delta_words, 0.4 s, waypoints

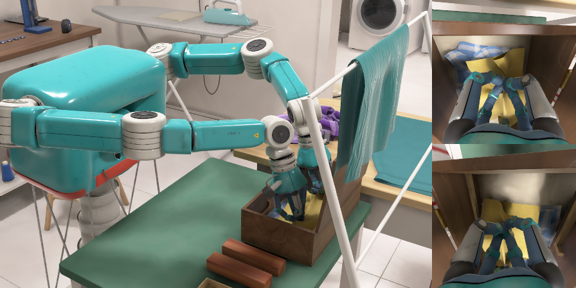R 182 680 1004, 26 95 -17, -17 22 96, 0, tips 0 -2 115, 9 0 120, 0 4 127, -6 0 128. L 258 678 1120, 23 96 -15, 96 -20 22, 1, tips 0 5 118, 11 0 116, 0 -10 120, -6 0 120. Base. Camera 737, -1 44 90, 100 1 0

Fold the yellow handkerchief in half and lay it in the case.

R left 1 down 1 tipaway 0t500515487i467500467m500449443r553500443 L down 1 away 1 tipaway 0 close 1t500479483i475500480m500536466r535500464 B500500500
